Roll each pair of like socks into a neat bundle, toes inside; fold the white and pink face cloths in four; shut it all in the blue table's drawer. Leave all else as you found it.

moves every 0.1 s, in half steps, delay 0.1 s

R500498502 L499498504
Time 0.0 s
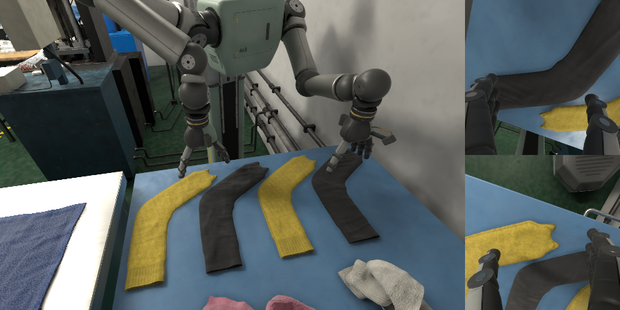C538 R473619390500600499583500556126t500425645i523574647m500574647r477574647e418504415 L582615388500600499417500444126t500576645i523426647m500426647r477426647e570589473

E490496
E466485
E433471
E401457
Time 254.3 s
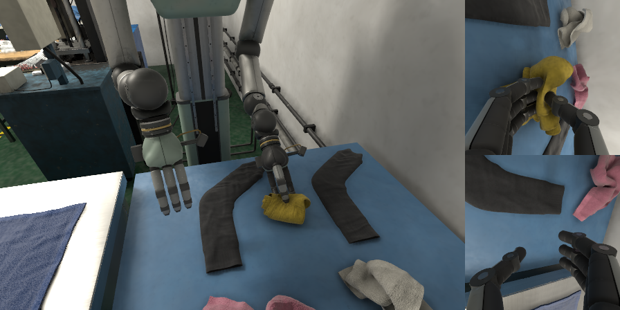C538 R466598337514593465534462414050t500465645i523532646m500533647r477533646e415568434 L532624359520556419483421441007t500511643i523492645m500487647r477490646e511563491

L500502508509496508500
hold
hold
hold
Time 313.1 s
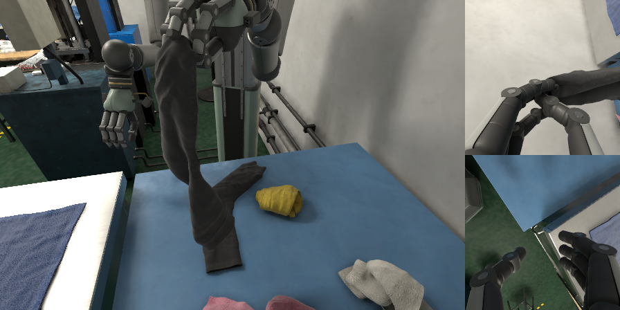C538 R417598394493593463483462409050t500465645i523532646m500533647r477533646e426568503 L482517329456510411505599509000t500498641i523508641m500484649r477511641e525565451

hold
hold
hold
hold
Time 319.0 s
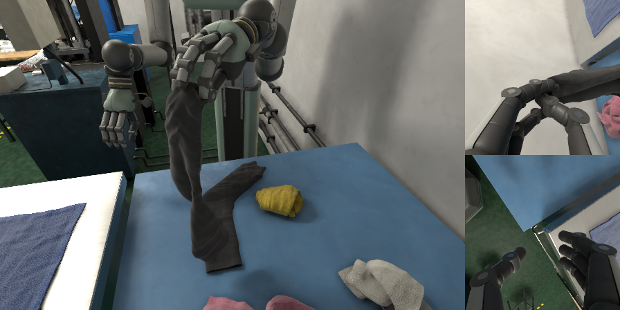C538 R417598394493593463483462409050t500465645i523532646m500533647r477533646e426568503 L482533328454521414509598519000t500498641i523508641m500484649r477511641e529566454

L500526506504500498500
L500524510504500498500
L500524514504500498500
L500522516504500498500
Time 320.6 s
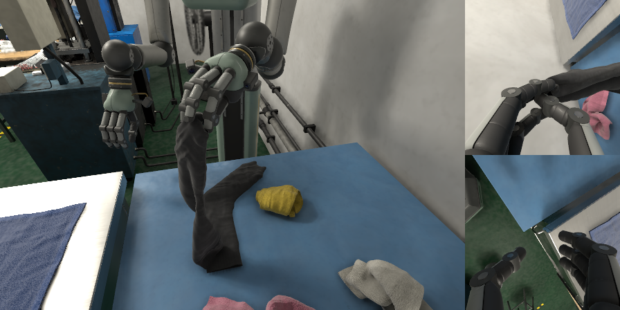C538 R417598394493593463483462409050t500465645i523532646m500533647r477533646e426568503 L482547334454529416512596527000t500498640i523508641m500484649r477511641e531567462

hold
hold
hold
hold
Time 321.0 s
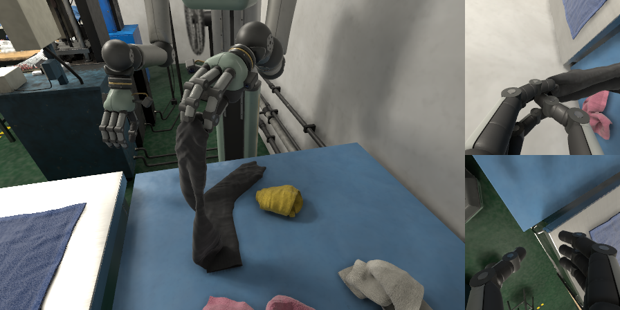C538 R417598394493593463483462409050t500465645i523532646m500533647r477533646e426568503 L482547334454529416512596527000t500498640i523508641m500484649r477511641e531567462

hold
L502504512e494500510
L502510522502500500500
L500510526
L500510524502502498500
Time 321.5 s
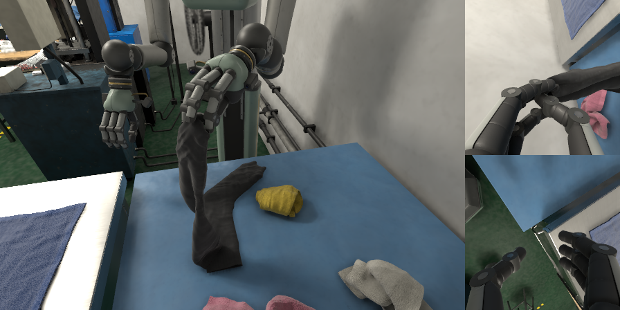C538 R417598394493593463483462409050t500465645i523532646m500533647r477533646e426568503 L482549337454530416512595528000t500498640i523508641m500484649r477511641e530567466

L500512524502502498500
L502512522502500500500
L502512522502500500500
L500510524
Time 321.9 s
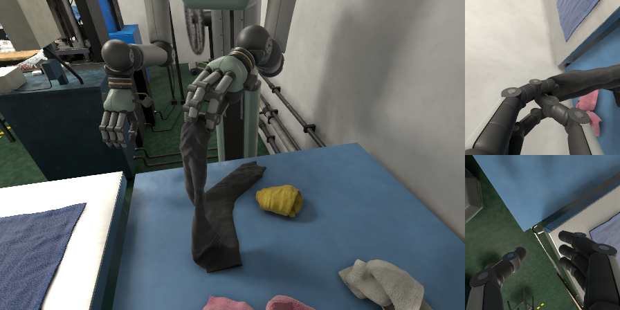C538 R417598394493593463483462409050t500465645i523532646m500533647r477533646e426568503 L483552341454532417513595529000t500498640i523508641m500484649r477511641e532568470

L500510524502502500500
L502510524504500500500
L502512524
L500512522502500500500
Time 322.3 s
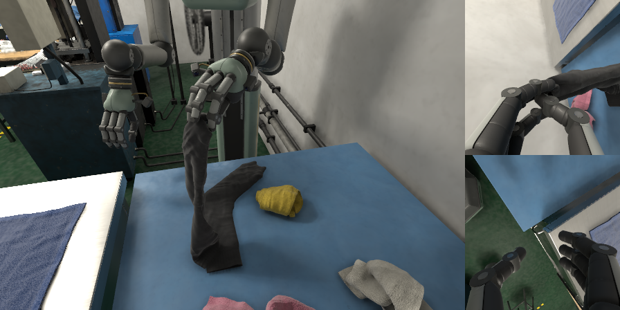C538 R417598394493593463483462409050t500465645i523532646m500533647r477533646e426568503 L483555346454534418513594531000t500498640i523508641m500484649r477511641e532568476

L500506514
hold
hold
hold
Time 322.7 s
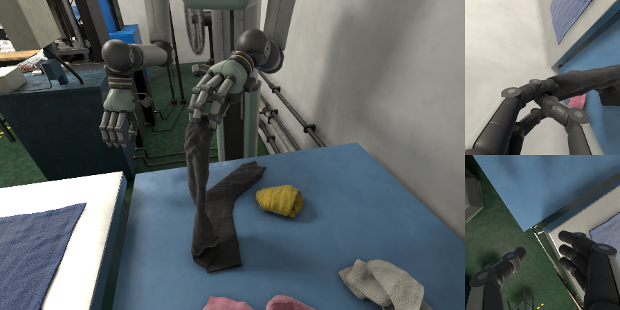C538 R417598394493593463483462409050t500465645i523532646m500533647r477533646e426568503 L483556348454534418513594532000t500498640i523508641m500484649r477511641e532567477

hold
hold
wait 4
L502488494
L502478488
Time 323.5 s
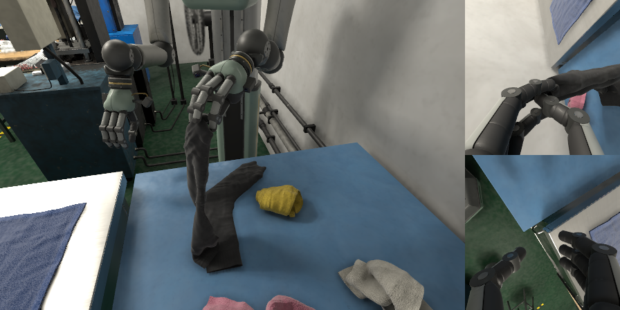C538 R417598394493593463483462409050t500465645i523532646m500533647r477533646e426568503 L483555348454534418513594532000t500498640i523508641m500484649r477511641e532568476

L500474484
L500474484
L502472486
L502472486
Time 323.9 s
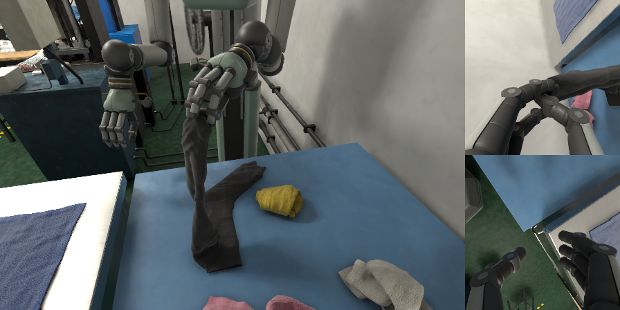C538 R417598394493593463483462409050t500465645i523532646m500533647r477533646e426568503 L483550344454534418513594532000t500498640i523508641m500484649r477511641e532568470

L502474486
L502474484
L502474484
L500472484
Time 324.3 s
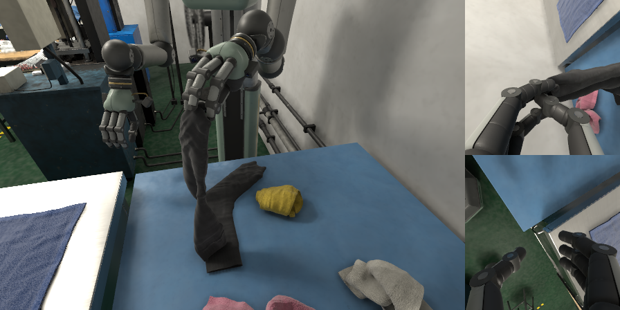C538 R417598394493593463483462409050t500465645i523532646m500533647r477533646e426568503 L483544340454534418513594532000t500498640i523508641m500484649r477511641e531567463

L500472486
L500474486
L502474484
L500474484502500498500
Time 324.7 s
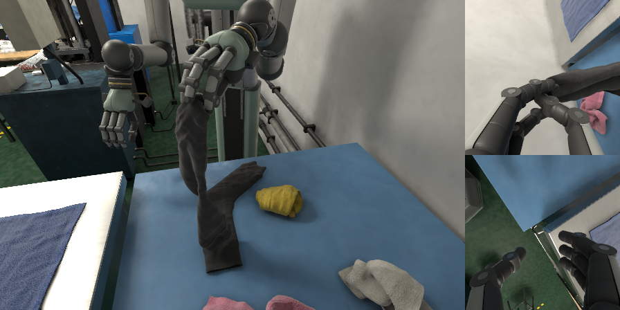C538 R417598394493593463483462409050t500465645i523532646m500533647r477533646e426568503 L483539336454534418513594532000t500498640i523508641m500484649r477511641e529566457

L500474484
L500474484
L500474484
L500472484502500500500
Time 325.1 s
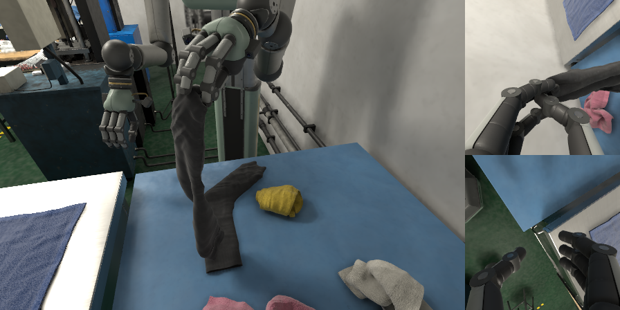C538 R417598394493593463483462409050t500465645i523532646m500533647r477533646e426568503 L483534332454535419514593533000t500498640i523508641m500484649r477511641e526564450

L500472484
L500474484502500498500
L500480482
L502484480502500498500
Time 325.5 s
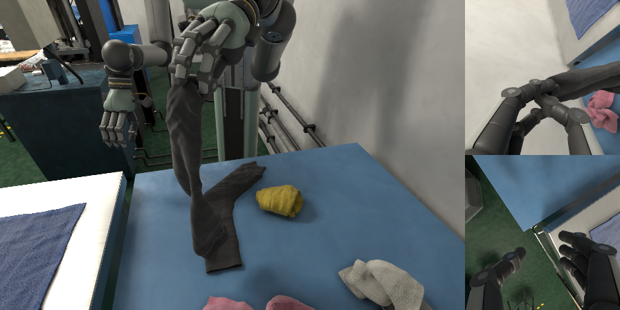C538 R417598394493593463483462409050t500465645i523532646m500533647r477533646e426568503 L482529328454537419515593534000t500498640i523508641m500484649r477511641e523562442

L502490476504500496500
L500494474504498496500
L500498472504498496500
L500498472504498496500
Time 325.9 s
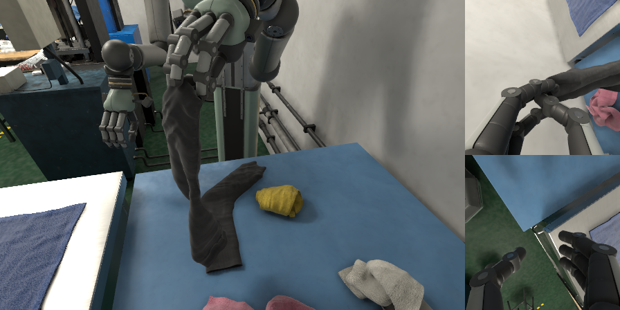C538 R417598394493593463483462409050t500465645i523532646m500533647r477533646e426568503 L482528322456541420517591537000t500498640i523508641m500484649r477511641e522559436

L500496472504498496500
L500498476504498496500
L500496486502498498500
hold
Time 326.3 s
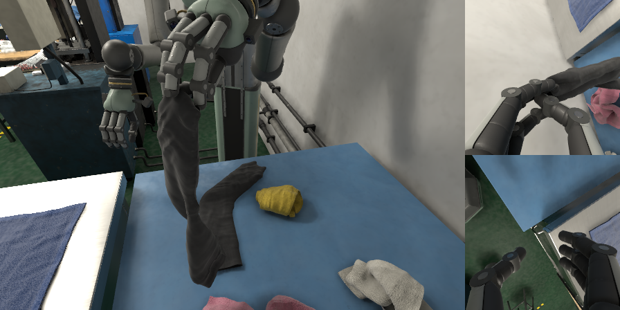C538 R417598393493593463483462409050t500465645i523532646m500533647r477533646e426568503 L482528316458544421519590540000t500498640i523508641m500484649r477511641e524556430

hold
hold
hold
hold
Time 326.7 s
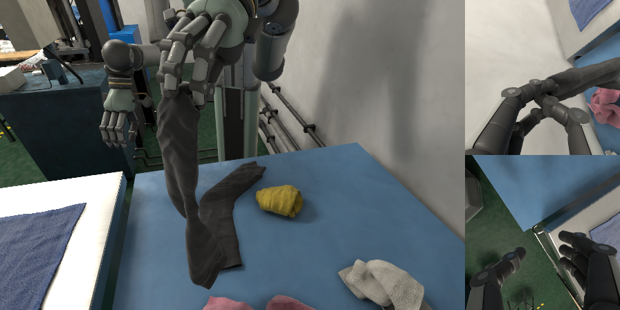C538 R417598394493593463483462409050t500465645i523532646m500533647r477533646e426568503 L482528316458544420519590540000t500498640i523508641m500484649r477511641e524556430

hold
L502498504
hold
hold
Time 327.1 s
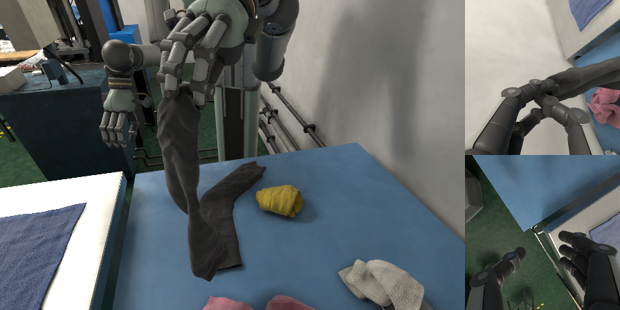C538 R417598394493593463483462409050t500465645i523532646m500533647r477533646e426568503 L482528316458544420519590540000t500498640i523508641m500484649r477511641e524557430

hold
hold
hold
L500496502
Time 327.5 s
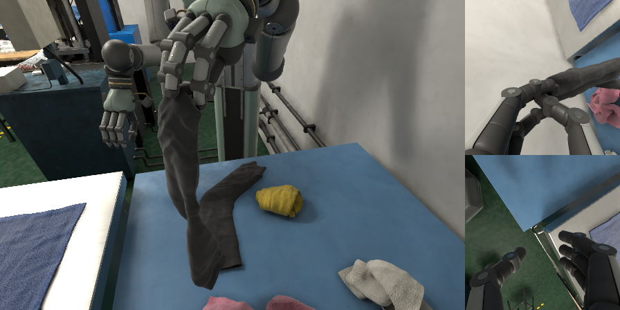C538 R417598394493593463483462409050t500465645i523532646m500533647r477533646e426568503 L482528316458544420519590540000t500498640i523508641m500484649r477511641e524557430

hold
hold
hold
hold
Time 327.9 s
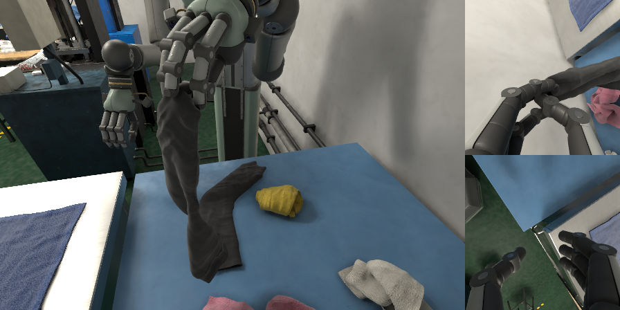C538 R417598394493593463483462409050t500465645i523532646m500533647r477533646e426568503 L482528316458544420519590540000t500498640i523508641m500484649r477511641e524556430

hold
hold
hold
hold
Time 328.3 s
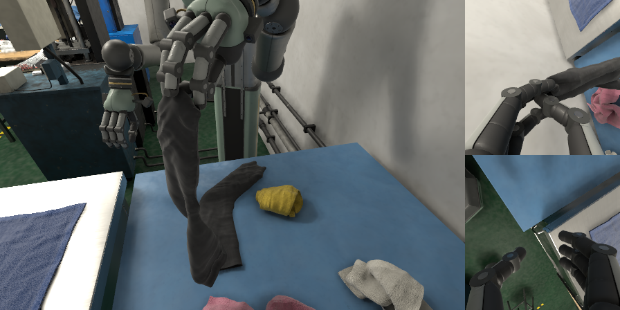C538 R417598394493593463483462409050t500465645i523532646m500533647r477533646e426568503 L482528316458544420519590540000t500498640i523508641m500484649r477511641e524556430

hold
hold
hold
hold
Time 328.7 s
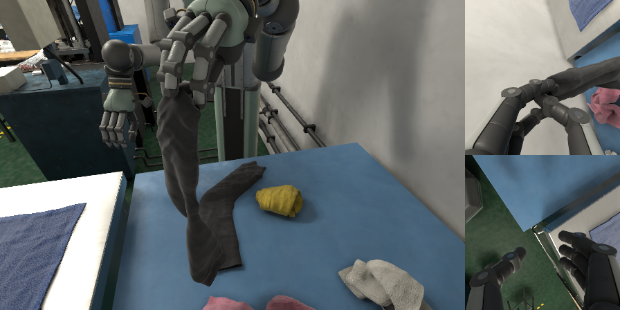C538 R417598394493593463483462409050t500465645i523532646m500533647r477533646e426568503 L482528316458544420519590540000t500498640i523508641m500484649r477511641e524556430

hold
hold
L504508498
L506520492500498500500
L508524488
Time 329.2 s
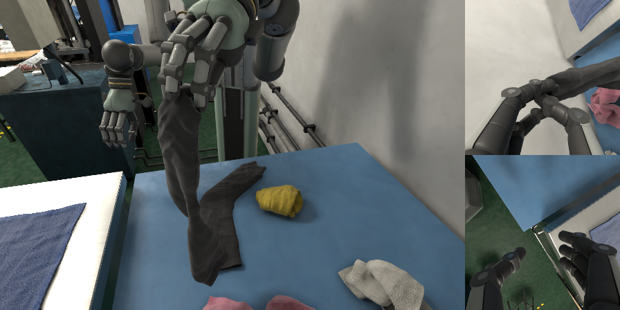C538 R417598394493593463483462409050t500465645i523532646m500533647r477533646e426568503 L483530315459544420519590540000t500498640i523508641m500484649r477511641e526557430

L508522488500498500500
L508524488500496500500
L506524490
L506522494498498500500
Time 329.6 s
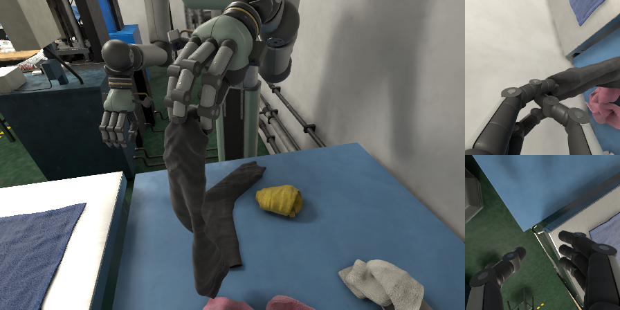C538 R417598394493593463483462409050t500465645i523532646m500533647r477533646e426568503 L485536312461544419518590541000t500498640i523508641m500484649r477511641e530558430

L504522500
L502526504
L502526508
L502526508
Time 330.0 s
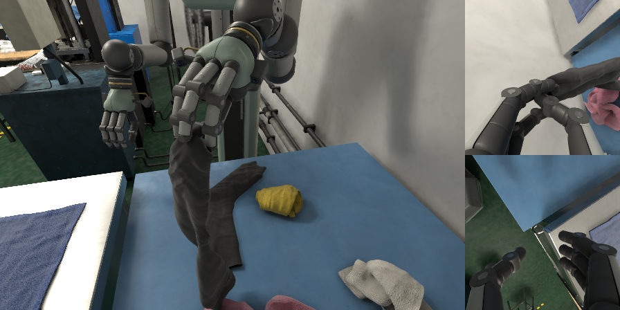C538 R417598394493593463483462409050t500465645i523532646m500533647r477533646e426568503 L485541312461544419518590540000t500498640i523508641m500484649r477511641e533560433

L502526510
L500524512
L500520516
L502514522500500502500
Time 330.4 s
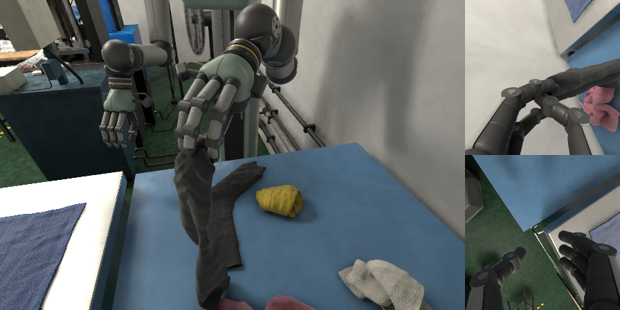C538 R417598394493593463483462409050t500465645i523532646m500533647r477533646e426568503 L485547314461544419518590540000t500498640i523508641m500484649r477511641e536561437

L502508528
L502504530
L502504530502502500500
L502506532502502502500
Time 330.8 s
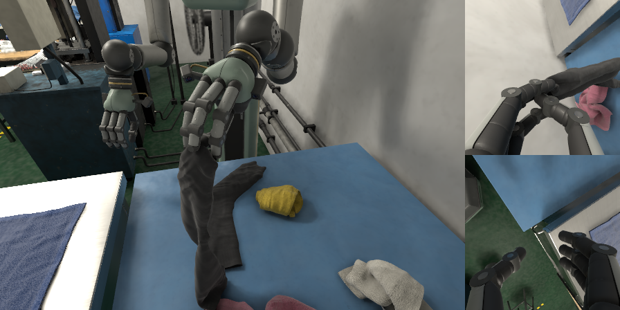C538 R417598394493593463483462409050t500465645i523532646m500533647r477533646e426568503 L486549320460544419517590540000t500498640i523508641m500484649r477511641e536563442

L504504530
L504506530
L504506530
L504510530500502500500
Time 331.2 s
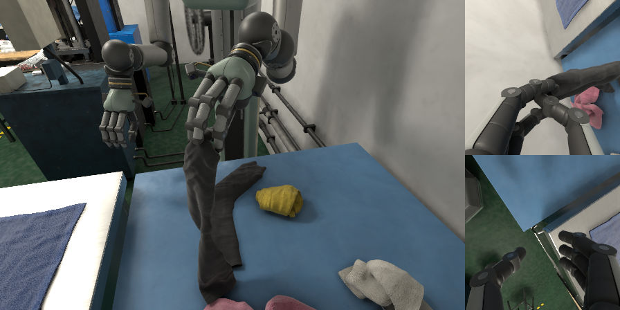C538 R417598394493593463483462409050t500465645i523532646m500533647r477533646e426568503 L487551326460544420516590541000t500498640i523508641m500484649r477511641e538565448

L504510530
L502508528500502500500
L502508528
L502512528
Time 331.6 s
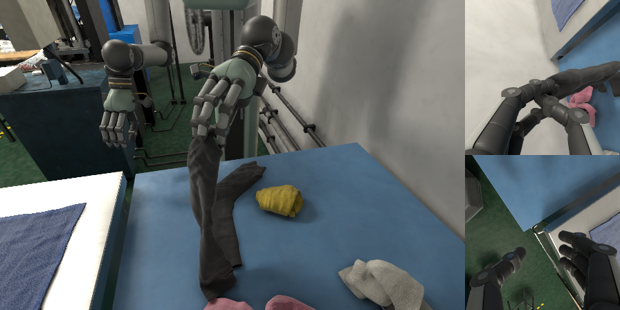C538 R417598394493593463483462409050t500465645i523532646m500533647r477533646e426568503 L487553332459544420517590541000t500498640i523508641m500484649r477511641e539567454

L502514528500502500500
L502514526
L502516524502500498500
L502516524502500498500
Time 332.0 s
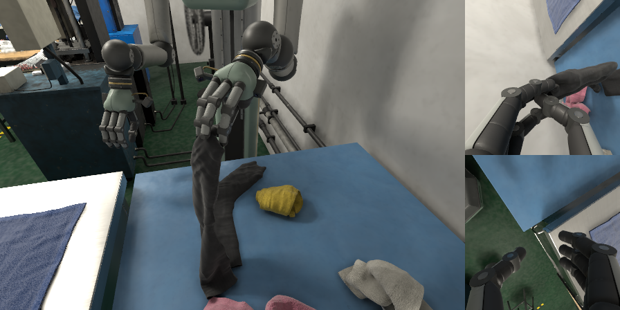C538 R417598394493593463483462409050t500465645i523532646m500533647r477533646e426568503 L488557337458545421518589541000t500498640i523508641m500484649r477511641e541567459

L502518524
L502518524502502500500e500502526
L502516524
L502516524
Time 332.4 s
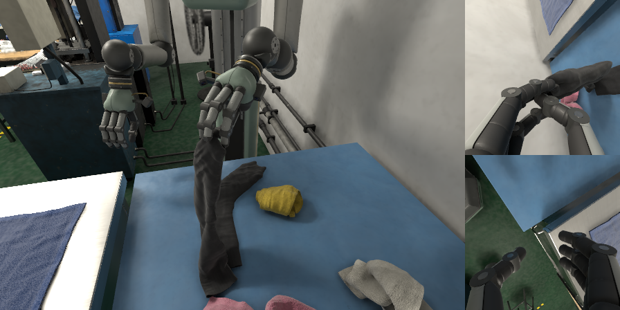C538 R417598394493593463483462409050t500465645i523532646m500533647r477533646e426568503 L488561342458546422518589542000t500498640i523508641m500484649r477511641e542568465

L502516524
L502518526502502498500
L502516524
L502510516
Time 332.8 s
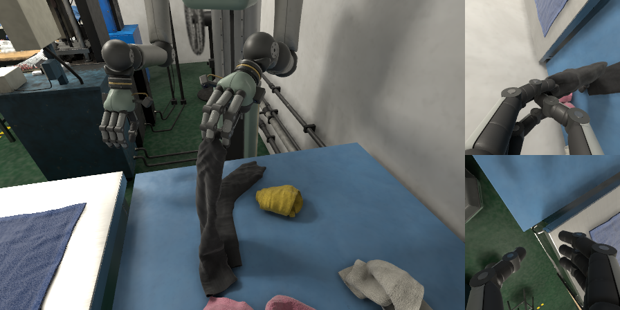C538 R417598394493593463483462409050t500465645i523532646m500533647r477533646e426568503 L489565346458547423520588543000t500498640i523508641m500484649r477511641e544568470

hold
hold
hold
hold
hold
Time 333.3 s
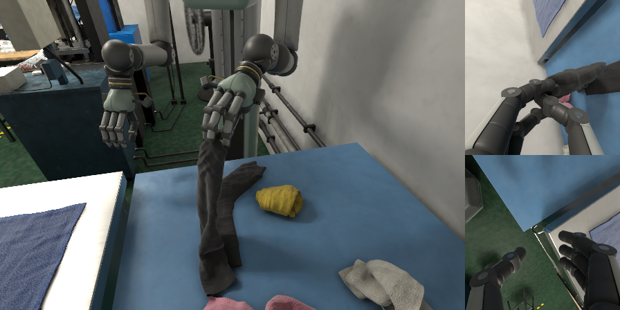C538 R417598394493593463483462409050t500465645i523532646m500533647r477533646e426568503 L489565347457547423520588543000t500498640i523508641m500484649r477511641e544568471

hold
L502506510502500498500
L502516518504500498500
L500518520504500498500
L500518520504500496500
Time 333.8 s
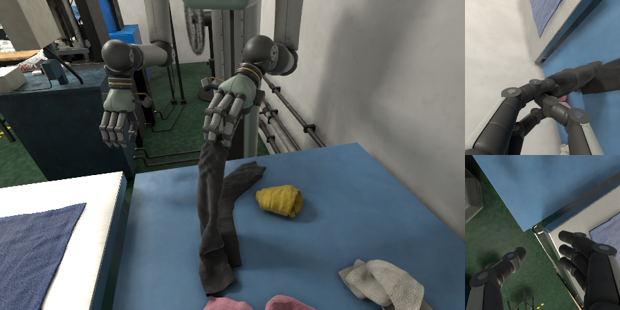C538 R417598394493593463483462409050t500465645i523532646m500533647r477533646e426568503 L489568350458549424521587545000t500498640i523508641m500484649r477511641e545568473

L500518522504500496500
L502520522506500496500
L502520520506502496500
L502518520504502496500
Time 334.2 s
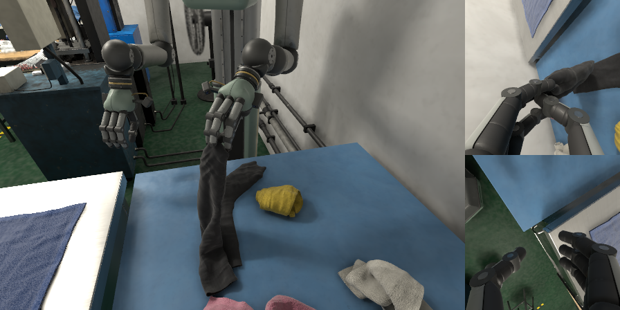C538 R417598394493593463483462409050t500465645i523532646m500533647r477533646e426568503 L489573354459553426524585548000t500498640i523508641m500484649r477511641e546568477

L502520520504500496500
L500520520506500496500
L500520520506500496500
L502520518506500496500
